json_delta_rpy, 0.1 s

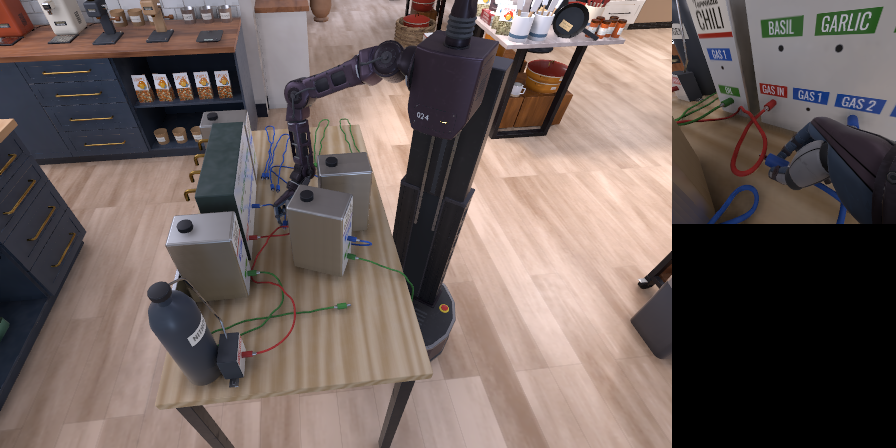R 356 -384 912, 47 45 -76, 70 -71 1, 3, tips 14 29 105, 14 53 106, 6 38 53, -9 36 47, -18 35 42. Base. Camera 1024 262 1830, -59 -38 -71, -54 84 0

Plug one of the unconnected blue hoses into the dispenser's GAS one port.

{"arm": {"position": {"x": -0.2, "y": -2.6, "z": 0.9}, "rotation": {"roll": 1.6, "pitch": 1.7, "yaw": -2.2}, "grip": 0.00}}
